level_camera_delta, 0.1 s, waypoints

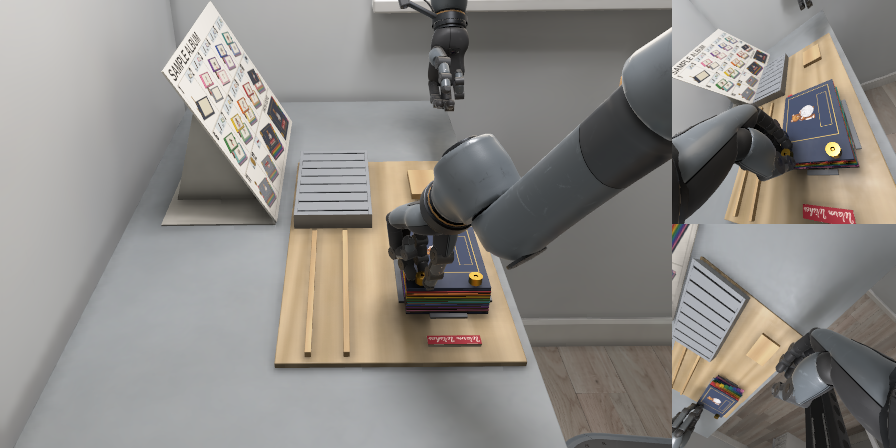R 188 432 1131, -1 26 -97, 1 97 26, 15, tips 17 31 124, 25 63 125, 6 62 125, -13 40 66. L 107 512 702, -1 100 0, 44 0 -90, 10, tips 17 -34 124, 25 -61 125, 6 -60 124, -13 -42 57. Base. Camera 582, -1 53 85, 100 1 0

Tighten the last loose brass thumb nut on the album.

R500500501500499500501t500500500i500500500m500500500r500500500 L501500501501527499490t501489497i500506498m500504498r500500500 B500500499
